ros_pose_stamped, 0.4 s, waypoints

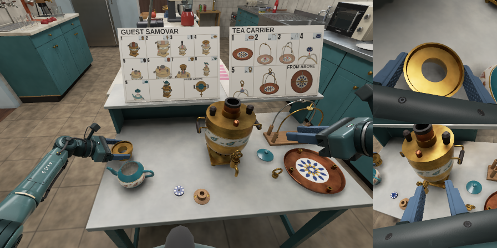R 423 -293 1049, 72 39 -57, 47 -88 0, 34. L 612 253 794, 45 -68 -57, -83 -55 0, 87. Base. Camera 115 -2 1347, 76 -2 -65, -3 -100 0
right_pose: {position: {x: 0.4226, y: -0.2934, z: 1.0488}, orientation: {x: -0.860, y: -0.218, z: -0.448, w: 0.111}}
right_gripper: {position: 0.0335}
left_pose: {position: {x: 0.6124, y: 0.2526, z: 0.7936}, orientation: {x: 0.782, y: -0.419, z: 0.405, w: 0.220}}
left_gripper: {position: 0.0871}
base: {forward: 0.0000, left: 0.0000, turn_left: 0.000}

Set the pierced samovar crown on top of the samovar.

right_pose: {position: {x: 0.4222, y: -0.2935, z: 1.0491}, orientation: {x: -0.860, y: -0.218, z: -0.448, w: 0.111}}
left_pose: {position: {x: 0.6130, y: 0.1415, z: 0.9019}, orientation: {x: 0.774, y: -0.433, z: 0.402, w: 0.226}}
left_gripper: {position: 0.0780}
base: {forward: -0.0002, left: 0.0001, turn_left: 0.000}
